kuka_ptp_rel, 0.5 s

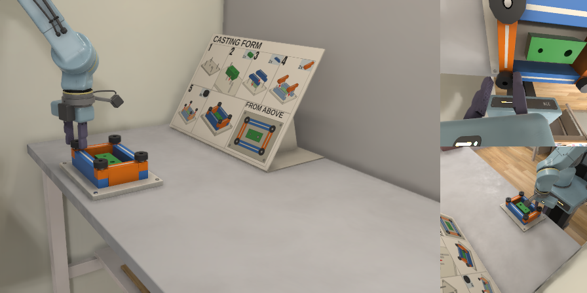R joints -56 33 -47 131 36 39 126, 412 121 69, 0 0 -100, 30 -95 0, 36. Torso joints 500. Camera 87 -837 390, 57 76 -31, 81 -59 4

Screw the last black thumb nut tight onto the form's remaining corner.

PTP_REL {A1 9.22, A2 -3.09, A3 12.19, A4 -1.86, A5 -9.58, A6 -4.79, A7 -29.29}
